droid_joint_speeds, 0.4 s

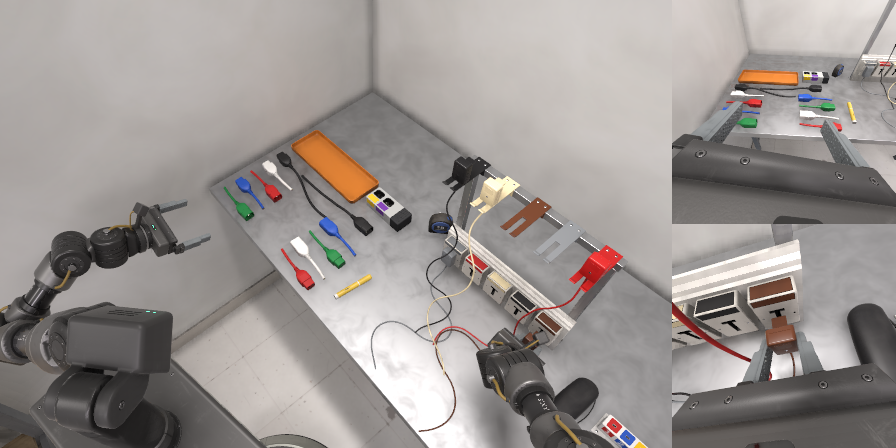R joints 87 38 -122 90 -29 -45 -38, 694 -342 91, 73 -16 -66, -22 -98 0, 34. L joints -38 48 55 140 -50 -16 -111, 404 469 268, 91 -16 -38, -25 -95 -19, 110. Torso joints 777. Camera 128 -305 1191, 42 41 -81, 63 -78 -7

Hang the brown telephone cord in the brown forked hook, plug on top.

[0.28, 0.18, 0.17, 0.79, -0.86, -0.31, 0.70, 1.00, -0.01, 0.01, 0.01, 0.01, 0.00, 0.00, 0.01, 0.00, -0.003]
